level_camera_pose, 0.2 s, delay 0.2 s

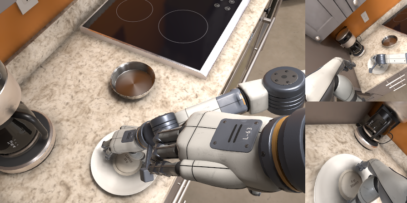R -102 720 298, -2 100 1, -97 -2 24, 96, tips 14 -10 123, 24 103 125, 6 103 125, -10 41 61, -22 40 56. L 58 338 129, 0 100 0, 87 0 -49, 96, tips 15 12 123, 21 -106 124, 4 -106 125, -13 -107 122, -28 -104 102. Camera 748, -4 83 56, 100 4 0
R474680325498600501403498524096t500500500i500500500m500500500r500500500l500500500 L515585282500600500587500451096t500500500i500500500m500500500r500500500l500500500

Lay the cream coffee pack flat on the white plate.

R475668325498600501403498524096t501497500i500502500m500503500r500498503l501499503
